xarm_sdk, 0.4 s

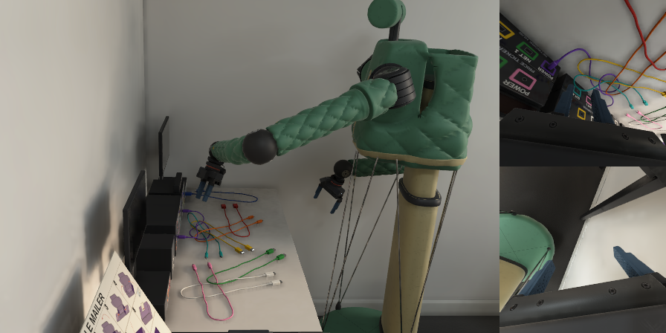R 246 -226 -5, 33 -15 -93, 68 -65 34, 110. L 787 123 117, 28 33 -90, -77 63 -1, 33. Base. Camera 413 2043 889, 9 -95 -31, -99 -11 4
right.set_servo_cartesian([246.2, -225.6, -5.0, 159.7, -6.3, 48.5])
right.set_gripper_position(850)
left.set_servo_cartesian([786.9, 123.1, 117.2, -179.6, 25.8, -129.2])
left.set_gripper_position(253)
base.move(0.0, 0.0, 0.0)

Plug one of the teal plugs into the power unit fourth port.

right.set_servo_cartesian([246.3, -225.1, -4.8, 159.7, -6.3, 48.5])
left.set_servo_cartesian([757.6, 232.6, 114.3, -179.8, 25.8, -110.6])
